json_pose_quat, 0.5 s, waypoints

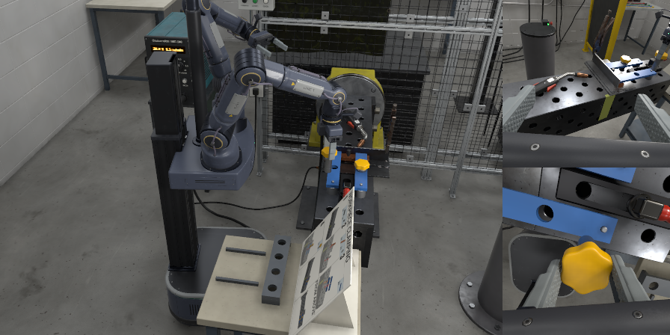R 456 -233 266, 0 0 -100, 21 -98 0, 53. L 263 338 426, 76 -57 -30, -58 -81 6, 110. Base. Camera 277 -1718 1177, -5 83 -55, 100 5 -2
{"right": {"position": [0.456, -0.233, 0.266], "rotation": [0.001, 0.995, 0.104, 0.001], "gripper": 0.053}, "left": {"position": [0.263, 0.338, 0.426], "rotation": [0.206, 0.773, -0.229, 0.555], "gripper": 0.110}, "base": [0.000, 0.000, 0.000]}

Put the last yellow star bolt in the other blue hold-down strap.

{"right": {"position": [0.486, -0.165, 0.257], "rotation": [0.001, 0.968, 0.251, 0.003], "gripper": 0.043}, "left": {"position": [0.263, 0.339, 0.426], "rotation": [0.206, 0.772, -0.230, 0.555]}}
